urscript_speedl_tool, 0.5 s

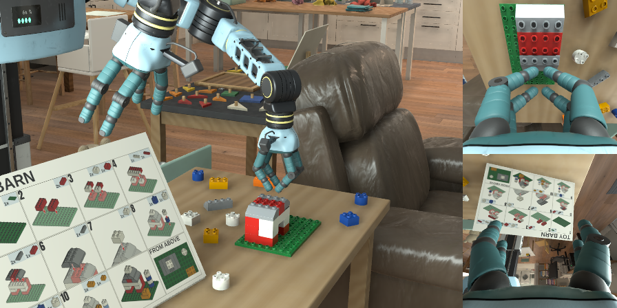R -156 245 979, -35 92 17, -43 0 -90, 112, tips 19 -66 131, 19 66 131, -19 66 131, -19 -66 131. L 107 518 1415, 0 100 0, -90 0 44, 6, tips 19 13 129, 19 -10 128, -19 -10 128, -19 11 128. Base. Camera 626, 0 30 95, 100 -1 0

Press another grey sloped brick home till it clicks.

speedl(in_tool([0.000, 0.000, 0.000, 0.00, 0.00, 0.00]), a=5) # right
rq_move(0) # right
set_thumb([0.000, 0.000, 0.000]) # right
set_index([0.000, 0.000, 0.000]) # right
set_middle([0.000, 0.000, 0.000]) # right
set_ring([0.000, 0.000, 0.000]) # right
speedl(in_tool([0.001, -0.001, 0.023, 0.00, 0.00, 0.00]), a=5) # left
rq_move(212) # left
set_thumb([0.000, 0.030, 0.013]) # left
set_index([0.000, -0.047, 0.023]) # left
set_middle([0.000, -0.044, 0.022]) # left
set_ring([0.000, 0.045, 0.022]) # left
set_base([0.000, 0.000, 0.000])
